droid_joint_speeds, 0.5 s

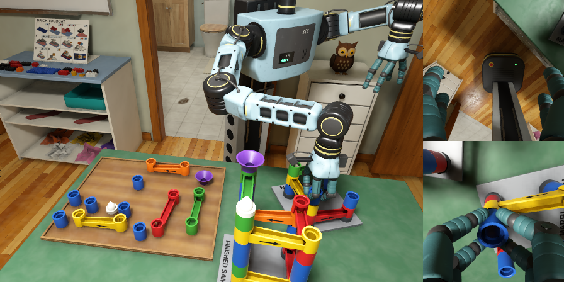R joints 67 49 -64 79 -106 95 59, 548 -316 129, 1 0 -100, -84 54 0, 6, tips 19 -12 130, 19 11 130, -19 10 130, -19 -12 130. L joints 111 36 -91 105 -71 97 -20, 423 102 305, 0 0 -100, 0 -100 0, 112, tips 19 66 131, 19 -66 131, -19 -66 131, -19 66 131. Torso joints 689. Base. Camera 867 -847 661, -70 45 -55, 54 84 1

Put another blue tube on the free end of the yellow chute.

[-0.04, -0.02, -0.02, -0.05, -0.02, -0.06, -0.02, 1.00, 0.000, 0.000, 0.000, 0.000, 0.000, 0.000, 0.000, 0.000, 0.000, 0.000, 0.000, 0.000, 0.00, -0.01, 0.00, -0.02, 0.00, 0.00, -0.01, 0.00, 0.000, 0.000, 0.000, 0.000, 0.000, 0.000, 0.000, 0.000, 0.000, 0.000, 0.000, 0.000, 0.000, 0.000, 0.000, 0.000]
